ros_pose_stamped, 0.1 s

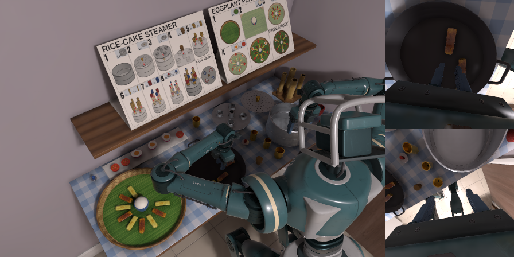R 335 -154 187, 0 0 -100, -4 -100 0, 76. L 366 184 53, 0 0 -100, -100 -9 0, 27. Base. Camera -276 567 1090, 63 -24 -74, -36 -93 0
right_pose: {position: {x: 0.3348, y: -0.1540, z: 0.1875}, orientation: {x: 1.000, y: -0.021, z: -0.002, w: 0.002}}
right_gripper: {position: 0.0760}
left_pose: {position: {x: 0.3657, y: 0.1839, z: 0.0526}, orientation: {x: 0.739, y: -0.673, z: -0.001, w: 0.000}}
left_gripper: {position: 0.0266}
base: {forward: 0.0000, left: 0.0000, turn_left: 0.000}

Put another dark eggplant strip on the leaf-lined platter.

right_pose: {position: {x: 0.3347, y: -0.1540, z: 0.1874}, orientation: {x: 1.000, y: -0.021, z: -0.002, w: 0.002}}
left_pose: {position: {x: 0.3753, y: 0.1447, z: 0.0486}, orientation: {x: 0.757, y: -0.654, z: 0.001, w: 0.000}}
base: {forward: 0.0001, left: 0.0000, turn_left: 0.000}
